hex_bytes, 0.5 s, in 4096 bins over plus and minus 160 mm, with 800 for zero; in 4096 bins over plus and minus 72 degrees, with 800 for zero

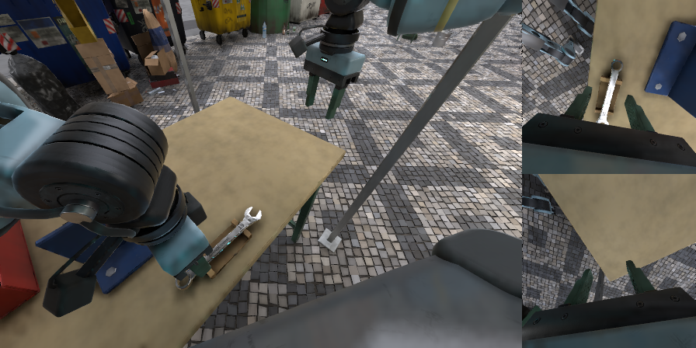R 144 231 416, 0 100 0, -54 0 84, 60. L -115 309 97, 0 100 0, -73 0 68, 60. Base. Camera 426, 0 76 65, 100 0 0

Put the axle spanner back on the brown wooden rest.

800800800800800800739A9C99D55A80080080074C800800800
